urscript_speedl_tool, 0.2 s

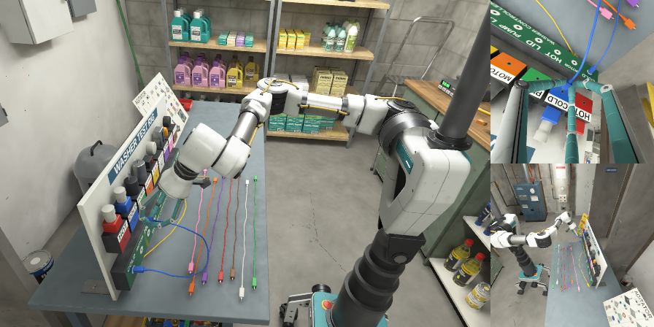R -222 579 535, -51 86 0, 0 0 -100, 5, tips 0 -20 197, 3 1 199, -3 1 199. Base. Camera 783, 3 57 82, 100 -6 0

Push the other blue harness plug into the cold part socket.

speedl(in_tool([0.000, 0.000, 0.000, 0.00, 0.00, 0.00]), a=5)
rq_move(165)
set_thumb([0.000, 0.011, -0.008])
set_index([-0.010, -0.007, -0.013])
set_middle([0.010, -0.005, -0.015])
set_base([0.000, 0.000, 0.00])
